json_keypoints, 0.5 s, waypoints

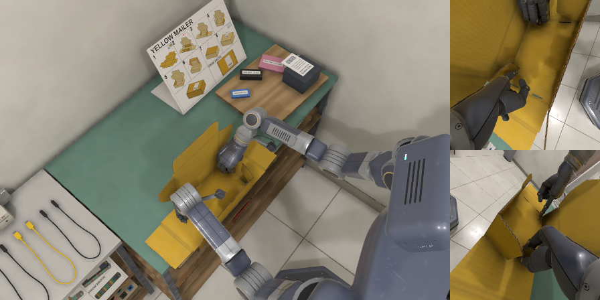R 567 -126 798, 10 1 -99, 4 100 1, 0, tips 13 38 124, 20 50 125, 5 52 124, -13 52 121, -26 53 109. L 521 120 824, -35 25 -90, -73 53 43, 0, tips 39 -84 86, 28 -142 99, 5 -40 64, -10 -38 58, -16 -27 79. Base. Camera 148 424 2039, 33 -41 -85, -78 -63 0
{"right": {"points": [554.7, -126.8, 917.1, 566.3, -135.9, 797.5, 567.1, -115.9, 797.8], "thumb": [12.7, 37.5, 123.9], "index": [20.0, 49.7, 125.4], "middle": [4.5, 51.8, 124.0], "ring": [-12.6, 52.1, 121.2], "little": [-26.0, 53.0, 108.6]}, "left": {"points": [562.9, 89.8, 932.0, 513.7, 125.1, 827.9, 528.4, 114.6, 819.3], "thumb": [39.2, -83.5, 86.0], "index": [27.6, -142.2, 98.8], "middle": [5.2, -40.4, 64.1], "ring": [-9.5, -37.7, 58.3], "little": [-16.0, -27.5, 78.8]}, "base": [0.0, 0.0, 0.000]}

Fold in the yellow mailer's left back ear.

{"right": {"points": [555.3, -127.4, 906.1, 565.0, -137.0, 786.5, 565.8, -117.1, 786.6], "thumb": [17.1, 52.5, 119.0], "index": [19.7, 41.8, 122.6], "middle": [4.2, 50.3, 123.5], "ring": [-12.1, 50.1, 120.6], "little": [-27.4, 52.2, 108.5]}, "left": {"points": [549.4, 113.5, 934.4, 500.5, 148.5, 830.1, 515.2, 138.0, 821.6], "thumb": [39.2, -83.6, 86.0], "index": [27.6, -150.3, 87.9], "middle": [5.2, -40.3, 64.4], "ring": [-9.4, -37.9, 59.1], "little": [-15.9, -28.1, 70.2]}, "base": [-0.3, 0.4, 0.000]}
